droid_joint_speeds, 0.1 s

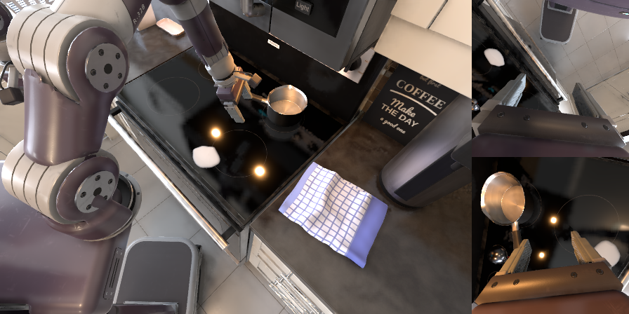R joints 25 42 16 97 -54 21 -47, 441 -434 1046, 6 -34 -94, -95 27 -15, 80. L joints -45 14 4 124 0 38 45, 285 -35 1199, 0 0 -100, 0 100 0, 94. Torso joints 896. Camera -85 -432 1617, 52 3 -86, 2 -100 -2

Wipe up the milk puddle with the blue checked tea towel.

[0.58, -0.33, 0.24, 0.42, -0.27, -0.41, -0.01, 0.15, 0.00, 0.00, 0.00, 0.00, 0.00, 0.00, 0.01, 0.00, 0.000]
